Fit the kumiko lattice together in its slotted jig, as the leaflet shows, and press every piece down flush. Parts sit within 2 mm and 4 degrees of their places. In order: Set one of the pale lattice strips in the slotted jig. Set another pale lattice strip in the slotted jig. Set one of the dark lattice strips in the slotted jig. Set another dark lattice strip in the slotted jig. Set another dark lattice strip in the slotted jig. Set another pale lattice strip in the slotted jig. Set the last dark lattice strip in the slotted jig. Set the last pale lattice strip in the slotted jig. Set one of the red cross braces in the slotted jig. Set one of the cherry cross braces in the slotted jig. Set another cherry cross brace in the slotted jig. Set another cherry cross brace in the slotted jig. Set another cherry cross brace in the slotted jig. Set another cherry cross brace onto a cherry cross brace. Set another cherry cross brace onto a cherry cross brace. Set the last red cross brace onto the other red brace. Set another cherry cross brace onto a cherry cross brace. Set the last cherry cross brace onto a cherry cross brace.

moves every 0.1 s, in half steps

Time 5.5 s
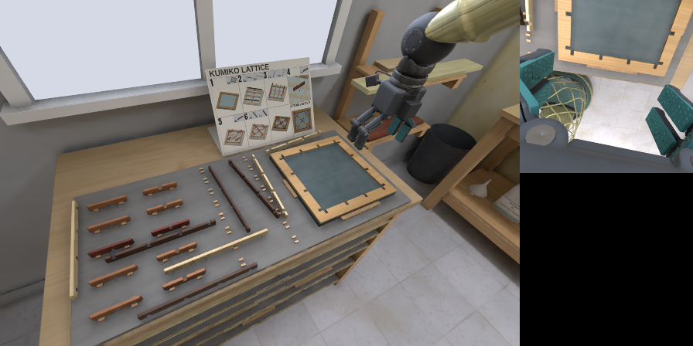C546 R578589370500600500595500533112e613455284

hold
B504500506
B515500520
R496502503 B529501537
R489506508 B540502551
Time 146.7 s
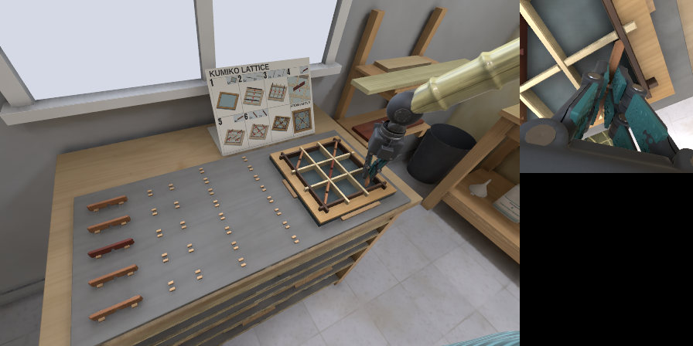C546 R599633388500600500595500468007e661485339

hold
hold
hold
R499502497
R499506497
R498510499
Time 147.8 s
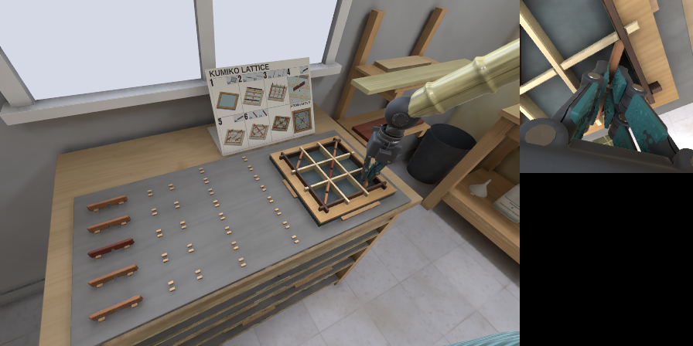C546 R599637388500600500595500468007e660487342

R498510499
R500508500
R500508500
R499510497
R498510499
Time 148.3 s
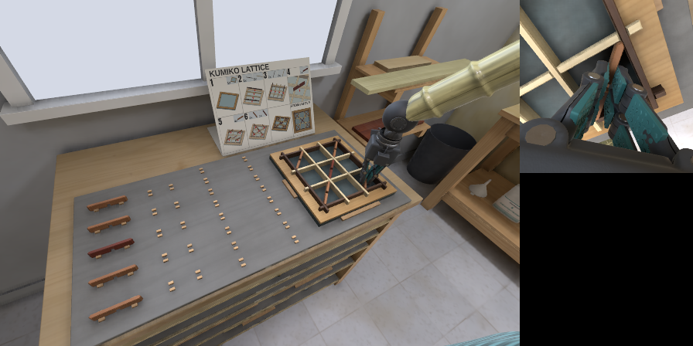C546 R599640388500600500595500468007e658488344

R498508499
R500508500
R500512500
R500500500
hold
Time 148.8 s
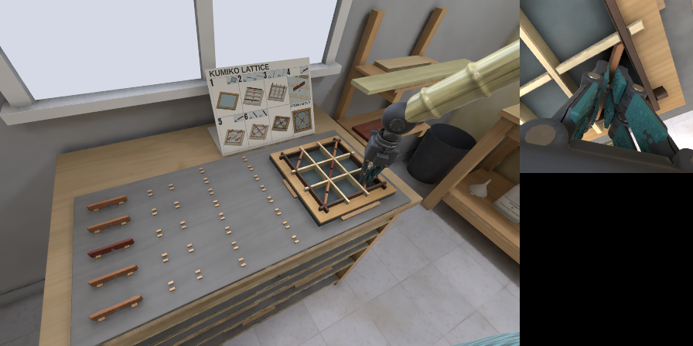C546 R599641388500600500595500468007e658488344

hold
hold
hold
hold
R498500499500500500511
hold
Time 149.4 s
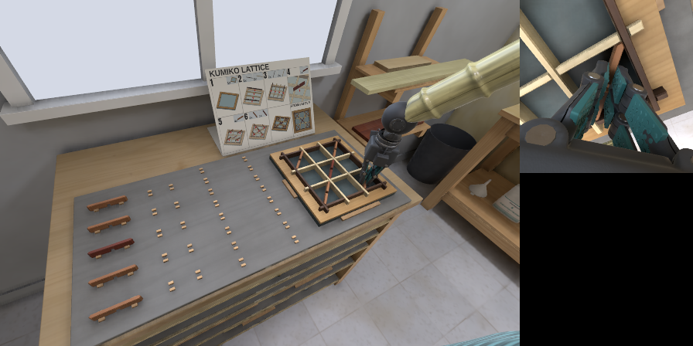C546 R599641388500600500595500468008e658488344

hold
hold
R500496500
R500488500
R499476497
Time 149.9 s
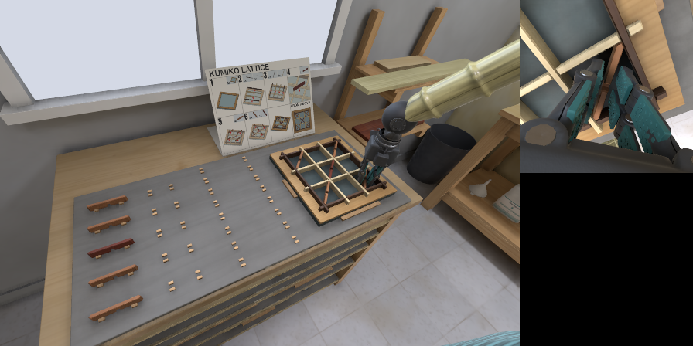C546 R599640388500600500595500468018e658487344

R490460493500496500500e512484477
R477452488500492500512e510482476
R450466475500482500500e487484494
R422484463500470500500e464490513
R400496454500462500500e444494528
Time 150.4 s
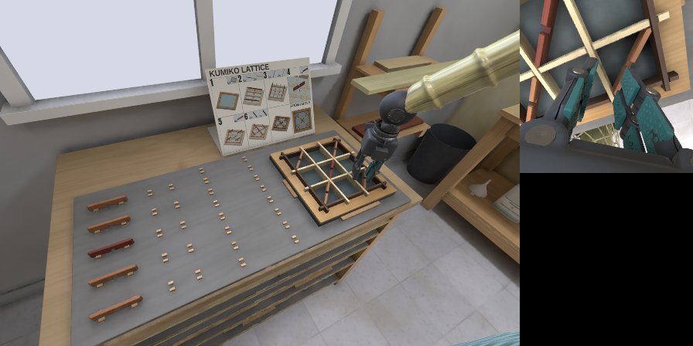C546 R589631383500600500598500481031e655483341

R388498446498456499500e431496535
R384498442500454500500e423496538
R382500441499454502500e419498538
R381500443499454502500e412500537
R383500444499454502500e410502533
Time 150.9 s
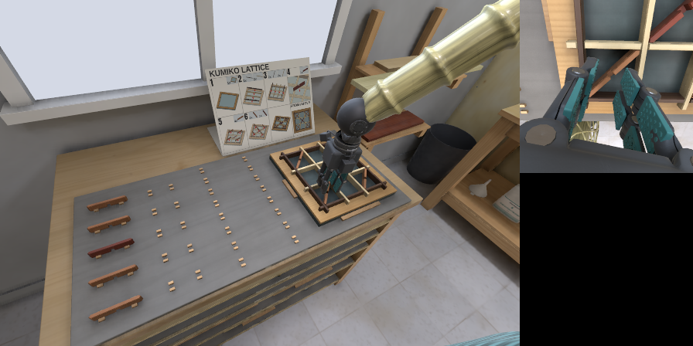C546 R558631368501600500597499523031e632481351

R383500444499454502500e407502530
R383498444499454502500e404506526
R381498443498456504500e404508522
R381500443498456504500e402510518
R383500444499454502500e401514515
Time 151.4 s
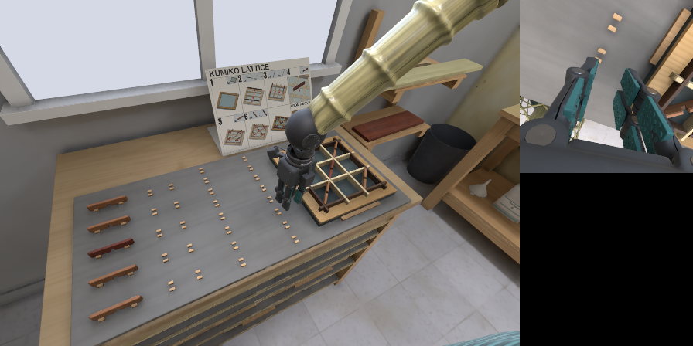C546 R527631353501600500579499561031e604482357

R383500444499454502500e402518514
R381500443498454504500e403520510
R383500444498454504500e403524507
R383500444499454502500e404528504
R382500446499454502500e405532502
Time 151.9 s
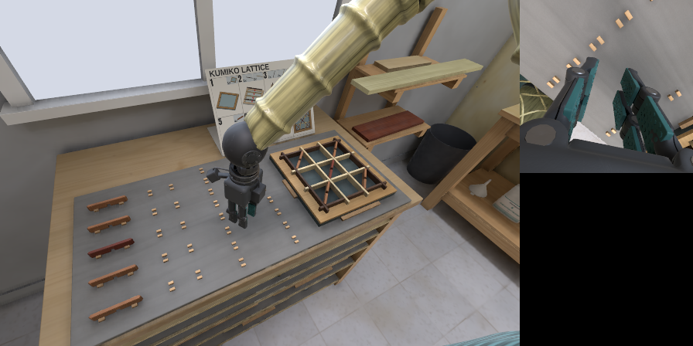C546 R496631337501600500546500589031e576487358

R382500446499456502500e407534498
R380500445499456502500e406536496
R381500443499454502500e408540492
R383500444501454503500e410540488
R383500444501454503500e411544487
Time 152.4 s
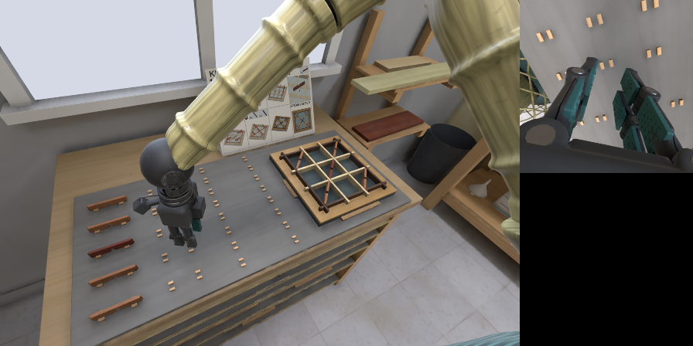C546 R464631322501600500505500600031e550497356

R383500444499454502500e411546482
R382502446499456502500e411548476
R385502447499456502500e415550473
R399506452499460502500e422548472
R417512461501468503500e436544477
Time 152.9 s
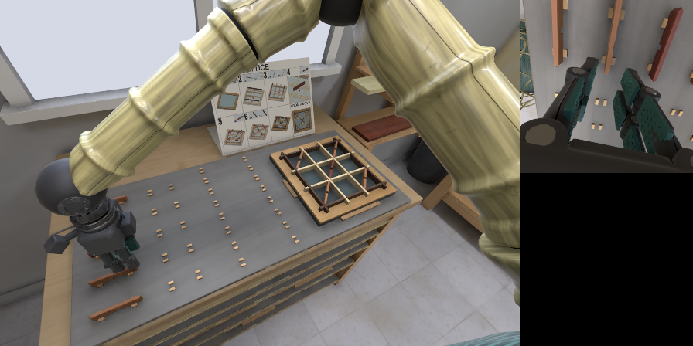C546 R434632307501600499464501593031e527510350

R447512476501480503500
R474508489499490502500
R490502497
hold
hold
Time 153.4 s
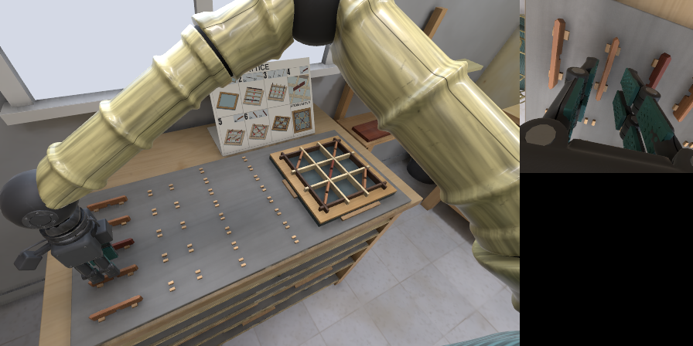C546 R426633303500600499455501589031e521515347

R502502501
R502510501
R502522501
R500536500
R500542500
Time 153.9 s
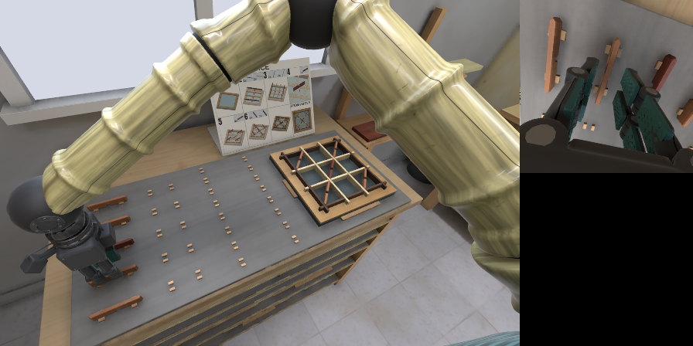C546 R427637303500600499455501589031e519517347

R502538501e488522501
R502528501e492518503
R500516500e496508500
R501508498e496504498
Re500502500
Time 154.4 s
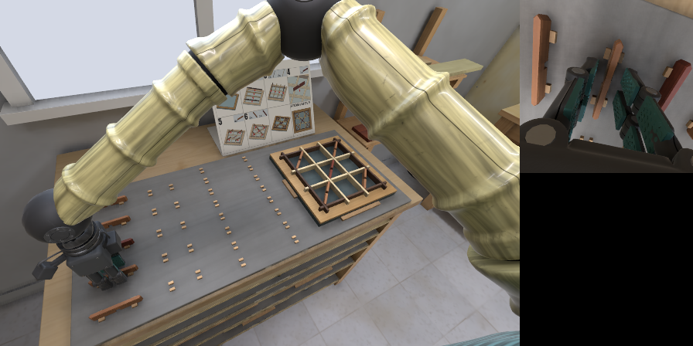C546 R427645304500600499455501589031e517521347

hold
hold
R498500499502500501470
hold
R500500500500500500500
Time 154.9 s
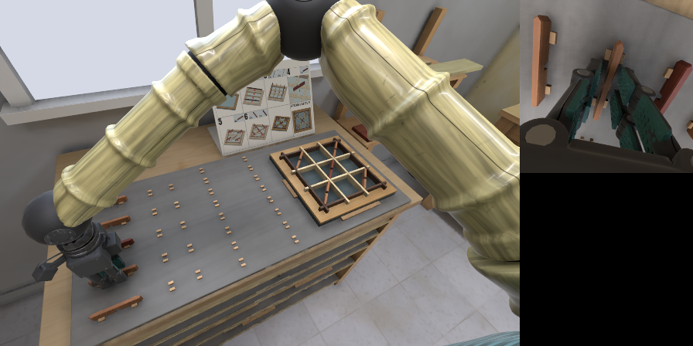C546 R427645303500600500455500590012e517520347

hold
hold
hold
hold
hold
R500490500
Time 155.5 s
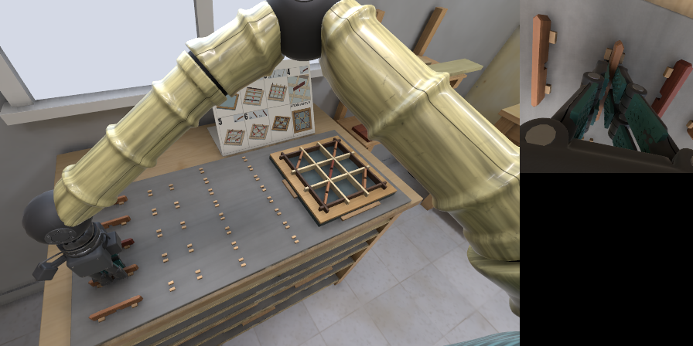C546 R427645303500600500455500590007e517521347

R500476500
R503450499e519474503
R508428502500502500500e530462506
R529430514500506500500e545456513
R554450527498508499500e558458522
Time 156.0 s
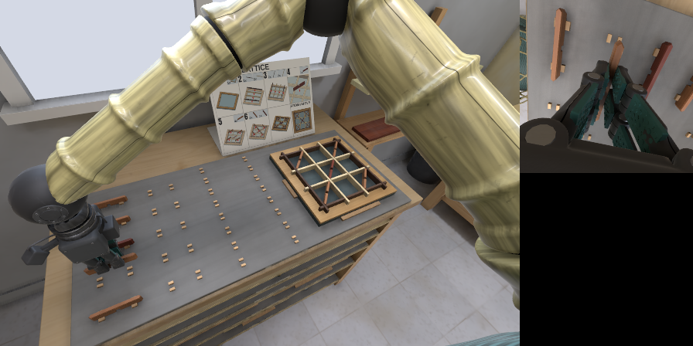C546 R431630305499600500458500591007e524512348

R581474540498512499500e573460532
R603490549501518498500e584462537
R614500554501520498500e592466539
R617500556499518497500e598468537
R617500556499518497500e602470533
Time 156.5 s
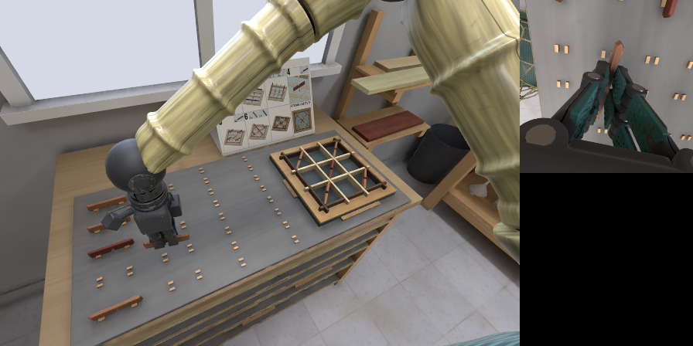C546 R456628318499600500471500596007e547502358

R615500555501520498500e604474529
R615500555500520500500e606476526
R617500556499518497500e609478523
R617500556499518497500e611484520
R617502556501520498500e615488515
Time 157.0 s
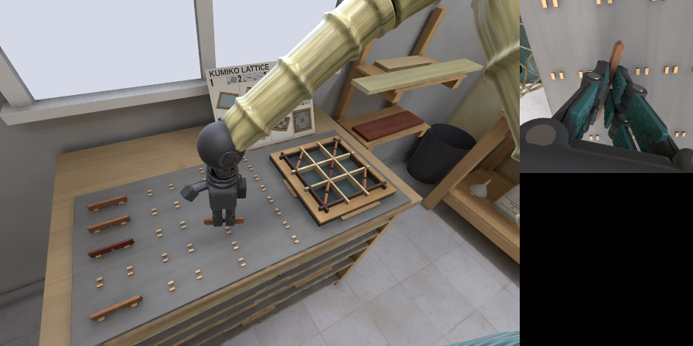C546 R491628335499600499491501600007e577496365

R617500556501520498500e618490510
R617500556501518498500e622494507
R615500555501518498500e624500502
R615500555499520497500e627506496
R617500556501520498500e634510491
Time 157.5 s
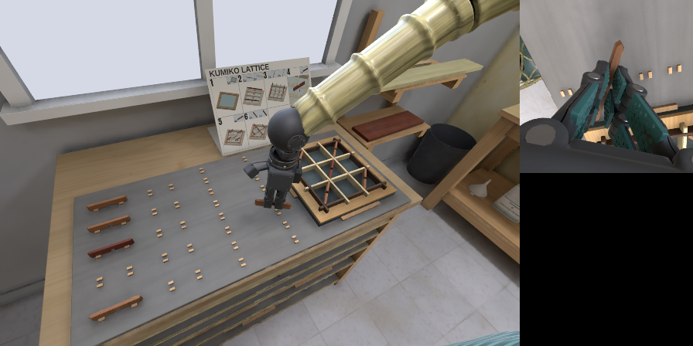C546 R522628350499600499509501600007e612496367

R617500556501518498500e632514486
R617500556502518496500e631520478
R616500558502520496500e632526472
R613504556502520496500e628532468
R606508551501518498500
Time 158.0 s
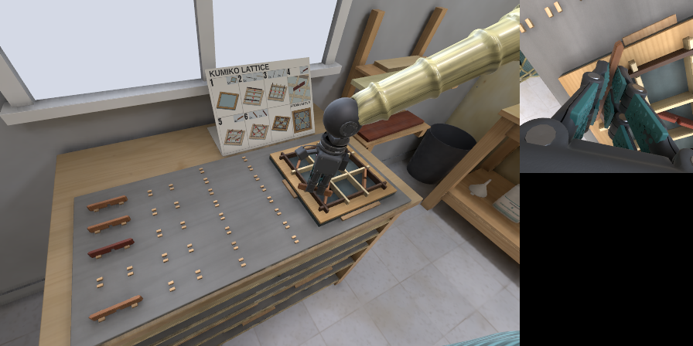C546 R550628364499600500524501597007e650503360

R585518540501514498500
R557524529502508496500
R530522517500504496500e516514499
R509514509e503510504
Re498504504
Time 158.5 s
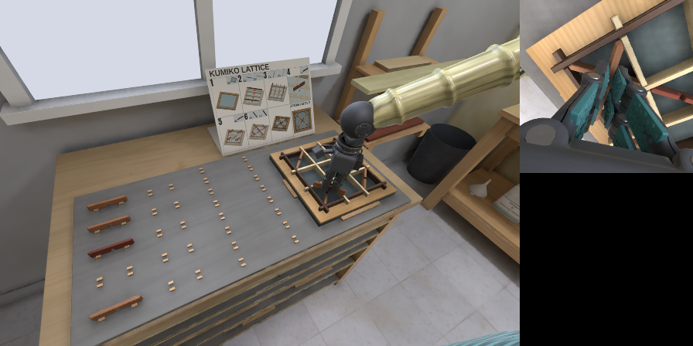C546 R564634370500600499531501595007e663509357

hold
hold
hold
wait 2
R501504498
R498508499
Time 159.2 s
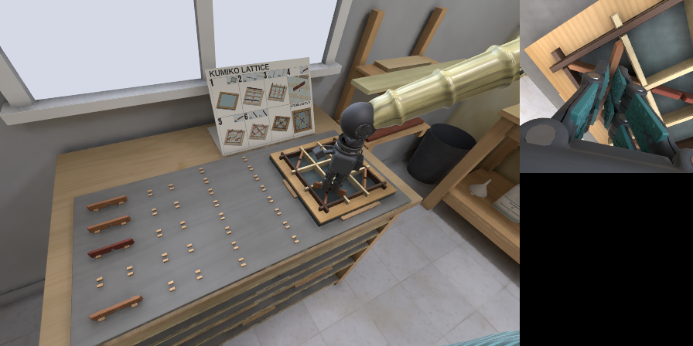C546 R564634370500600500531500595007e663509357

R498510499
R498510499
R499510497
R500508500
R500508500
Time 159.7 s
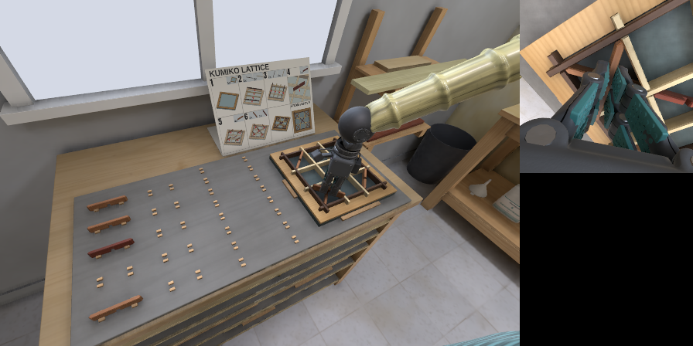C546 R563637370500600499532501595007e661510358

R500510500
R500510500
R500510500
R501510498
R501510498
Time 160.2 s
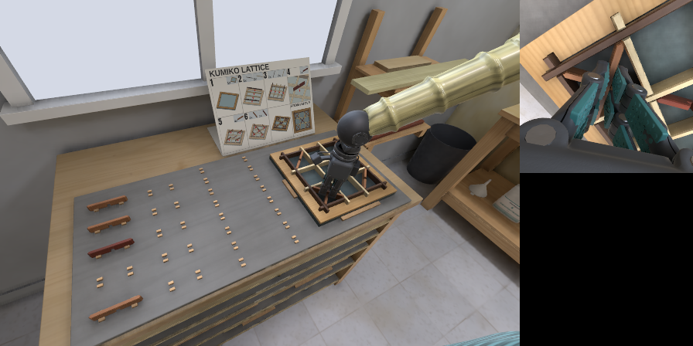C546 R563639370500600499532501595007e660510359

R500510500
R500510500
R500510500e499508506
R500500500
hold
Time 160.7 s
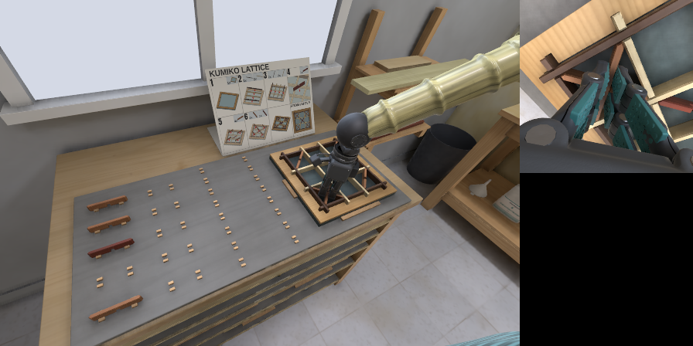C546 R563641370500600500532500595007e659511360

hold
hold
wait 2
R501500498500500500511
hold
hold
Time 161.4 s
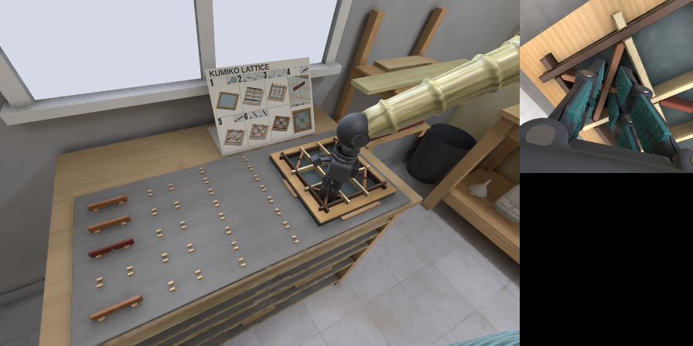C546 R564641370500600499532501595019e660511360

hold
R498498499
R498490499
R498478499
R492460498
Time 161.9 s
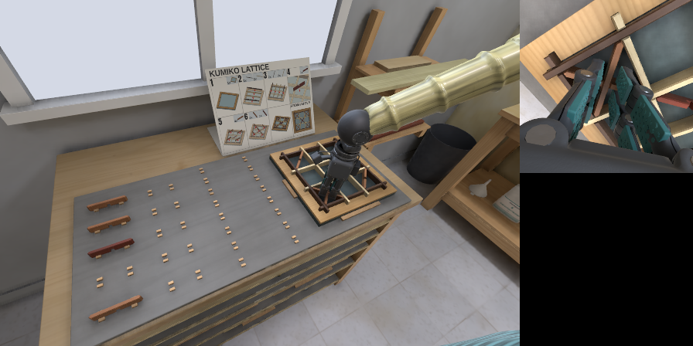C546 R564639370500600499532501595018e660510359

R479450496500498500512
R447462489500492500500
R415482482500488500500e411468527
R388496478501484498500e377472539
R375500473500482500500e362476539
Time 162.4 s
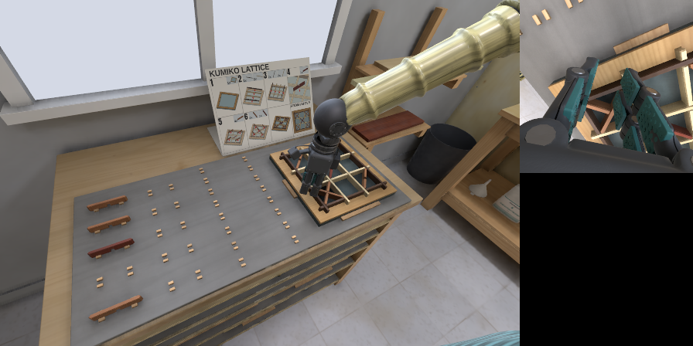C546 R543631366501600500522500598031e643502363

R367498471499480502500e358482534
R367498471499480502500e361490527
R367500471501480503500e367496521
R367500471501482503500e371504516
R367500471499482502500e374508511
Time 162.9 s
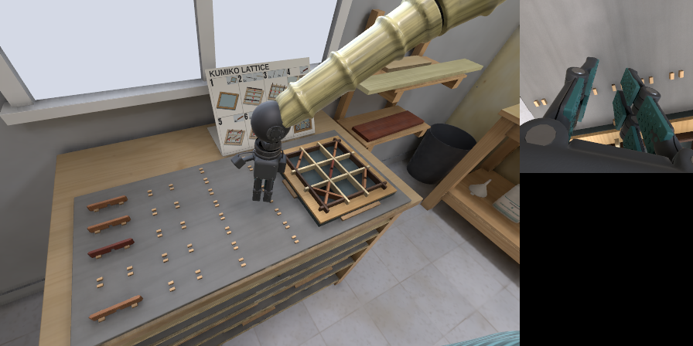C546 R508631358501600500504500600031e605499369

R367500471499480502500e378514506
R366500473501480503500e384518500
R368500474501480503500e386522497
R368500472499480502500e387526493
R367500471499480502500e390528488
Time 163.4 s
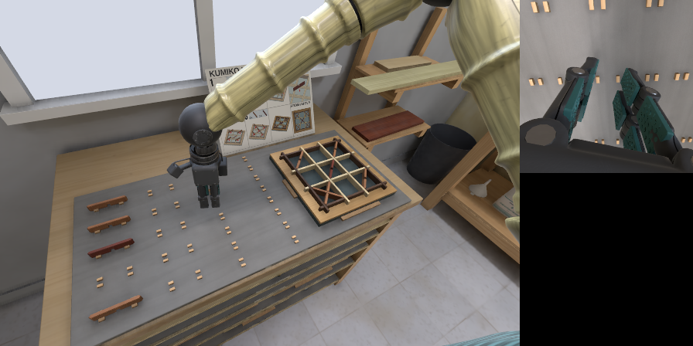C546 R472631350501600499485501599031e572504369

R367500471501482503500e392534484
R366500473501482503500e395536481
R368500474501480503500e395540477
R368500472501480503500e398542471
R368500472501480503500e398546467
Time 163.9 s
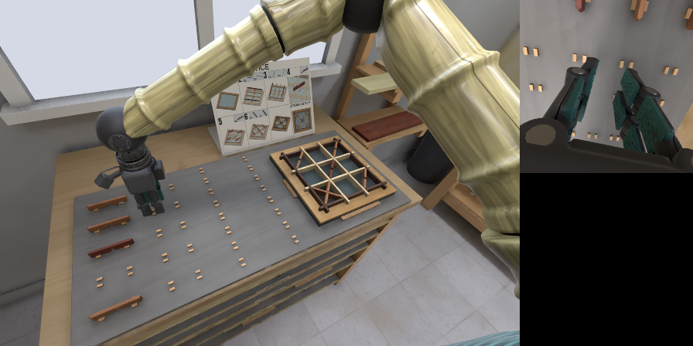C546 R437631343501600499468501595031e543514363

R368502472501480503500e401548462
R380506476501482503500e408550461
R396510480502486501500e420550463
R430510488502490501500e446536473
R463510493
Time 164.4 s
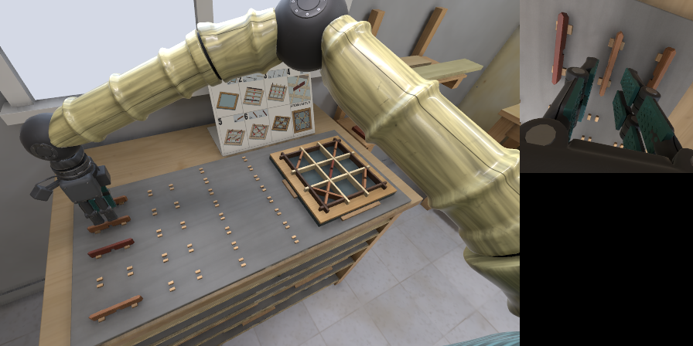C546 R411633337501600500456501590031e521527353

R487504500501498503500
hold
hold
hold
R500512500
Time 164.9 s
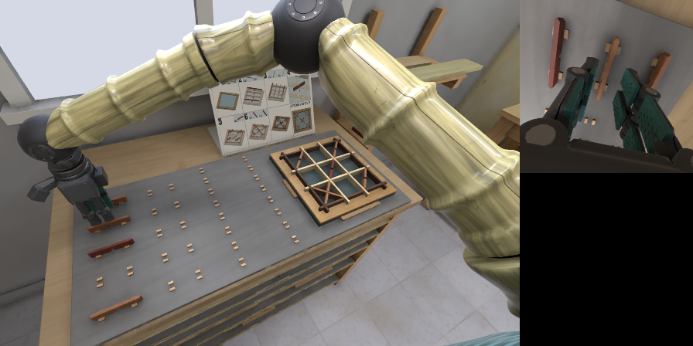C546 R410633337500600500455500589031e519528352

R500524500
R500536500
R498540499
R498536499
R500528500
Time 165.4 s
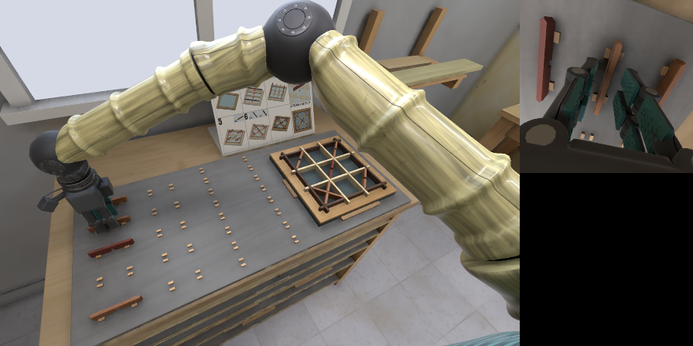C546 R410643337500600500455500589031e517532352

R502518501
R500508500
R500502500
R500500500500500500470
hold
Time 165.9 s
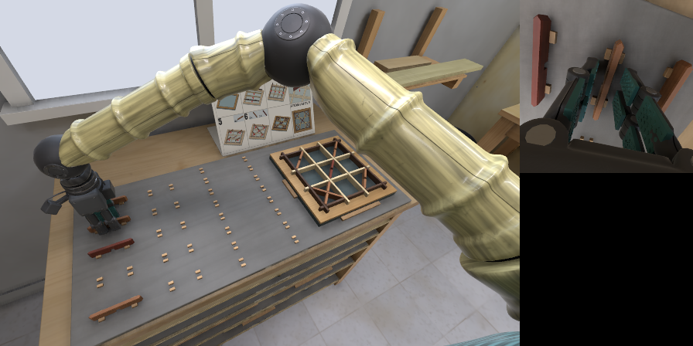C546 R410645337500600500455500589022e517533352

hold
hold
hold
hold
R500490500e504500504
R500476500
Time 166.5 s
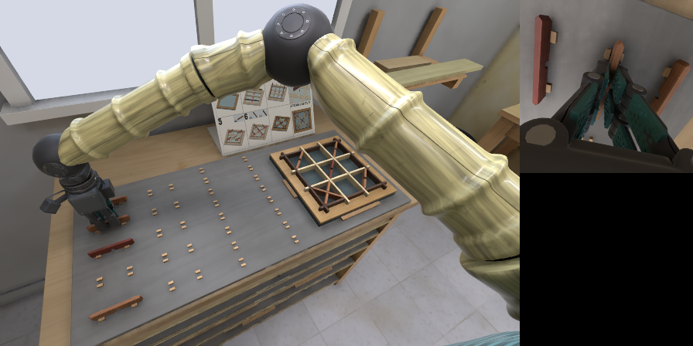C546 R410643337500600500455500589007e517533353

R502450501
R508430502500502500500
R530432512500506500500e538454512
R555450525500508500500e555460528
R581472543498512499500e574462539
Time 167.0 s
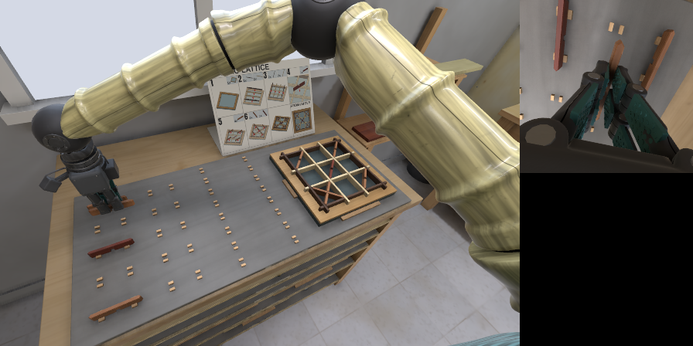C546 R418629341499600500460500591007e525523355

R601490553498516499500e588464544
R611498555498520499500e595466543
R616500558499520497500e598468540
R616500558499518497500e600472537
R616502558501520498500e602474533
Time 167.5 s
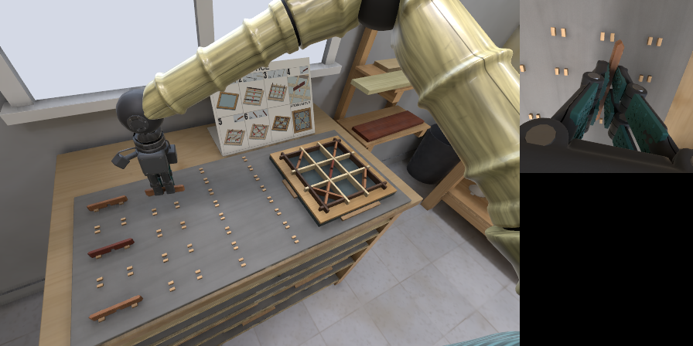C546 R448628356499600500476500597007e551513366

R616502558501520498500e602478529
R616500558498518499500e604480525
R616500558498518499500e606484521
R616498558501520498500e606486517
R616500558501520498500e604490512
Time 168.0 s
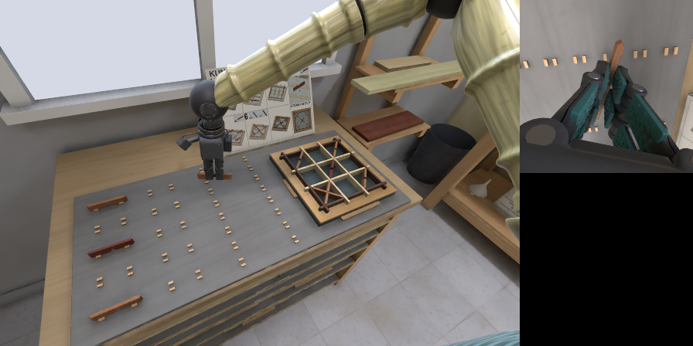C546 R479628372499600500494500600007e580508373

R615500557499520497500e606492508
R615500557499518497500e605496505
R615500560501518498500e606500502
R616502558501520498500e606502497
R616500558501520498500e606506493
